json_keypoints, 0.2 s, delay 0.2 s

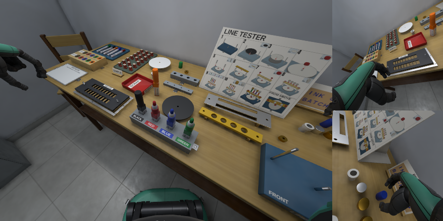R 406 -718 55, -1 -1 -100, 98 21 -1, 47, tips 15 16 124, 24 78 125, 7 78 126, -10 41 66, -21 39 59. L 485 425 205, 0 0 -100, -98 19 0, 48, tips 15 -15 124, 23 -78 125, 7 -78 125, -10 -40 66, -21 -39 59. Base. Camera 168 -2 427, 63 -2 -78, -3 -100 1
{"right": {"points": [407.4, -716.8, 174.6, 373.2, -724.7, 55.0, 438.8, -710.4, 54.2], "thumb": [15.4, 15.7, 124.5], "index": [23.7, 77.9, 125.3], "middle": [6.8, 77.7, 125.5], "ring": [-9.9, 40.6, 66.0], "little": [-21.2, 38.9, 59.4]}, "left": {"points": [484.5, 424.8, 324.8, 451.3, 431.1, 204.8, 517.7, 418.0, 204.8], "thumb": [15.5, -15.1, 124.5], "index": [23.5, -78.0, 125.0], "middle": [6.7, -77.6, 125.1], "ring": [-9.5, -40.1, 66.1], "little": [-21.1, -38.8, 59.2]}, "base": [0.0, 0.0, 0.000]}

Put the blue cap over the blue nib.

{"right": {"points": [407.1, -716.3, 152.6, 372.8, -724.3, 33.0, 438.9, -710.0, 32.2], "thumb": [15.1, 15.0, 124.4], "middle": [6.8, 77.9, 125.6], "ring": [-9.9, 40.7, 66.0], "little": [-21.4, 39.4, 59.0]}, "left": {"points": [484.7, 424.6, 324.7, 451.5, 430.9, 204.7, 517.7, 417.8, 204.7], "thumb": [15.4, -15.4, 124.5], "middle": [6.8, -77.6, 125.0], "ring": [-9.6, -40.3, 65.4], "little": [-20.4, -38.9, 58.4]}}
